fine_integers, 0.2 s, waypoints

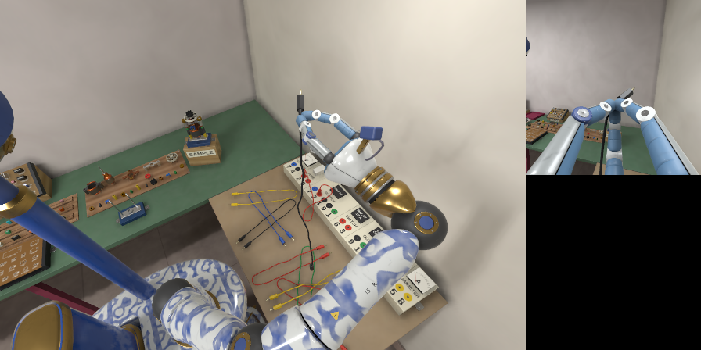R 458 16 733, -18 95 24, 85 28 -44, 0, tips 0 -4 148, 6 5 148, -7 7 148. Base. Camera 233 -305 1052, 24 60 -76, 88 -47 -10
45814,1635,73304,-10936,-8162,-7682,0,0,-433,14773,572,501,14832,-654,661,14801,0,0,0

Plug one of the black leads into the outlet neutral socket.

45795,1644,73273,-10935,-8162,-7683,5,0,675,14127,-845,-468,13898,573,-351,13964,-3,5,1
